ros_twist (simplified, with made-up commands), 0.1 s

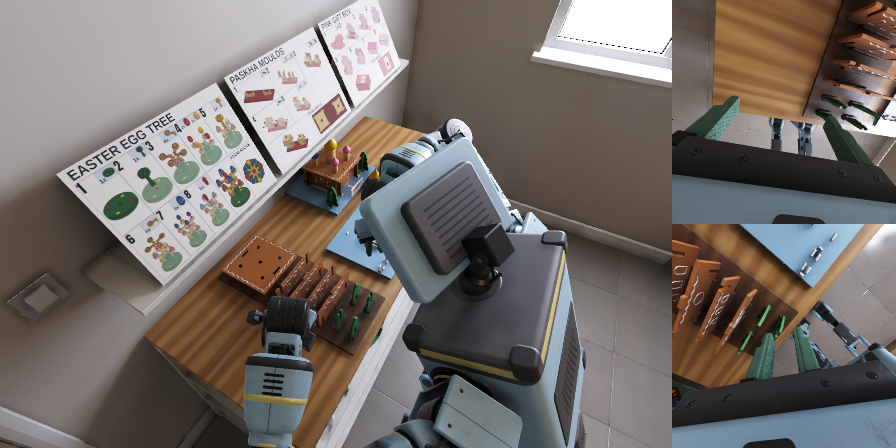R 392 -89 1065, -1 0 -100, -64 -77 0, 26. L 420 249 1058, 10 -14 -99, 3 -99 14, 110. Base. Camera 154 500 1858, 36 -57 -74, -86 -51 -1

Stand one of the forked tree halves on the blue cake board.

right_twist: {linear: {x: -0.028, y: 0.073, z: -0.065}, angular: {x: -0.01, y: 0.00, z: -1.09}}
right_gripper: {position: 0.026}
left_twist: {linear: {x: 0.056, y: 0.113, z: -0.009}, angular: {x: -0.26, y: -0.14, z: 0.07}}
left_gripper: {position: 0.110}
cmd_vel: {linear: {x: 0.000, y: 0.000}, angular: {z: 0.00}}
